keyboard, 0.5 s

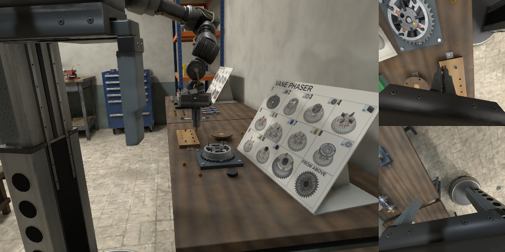R -109 56 200, 0 100 0, -99 0 10, 110. L 21 252 907, 0 100 0, -94 0 33, 4. Base. Camera 352, -1 27 96, 100 3 0

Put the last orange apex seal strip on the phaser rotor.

L> d41 s107 e14 x4
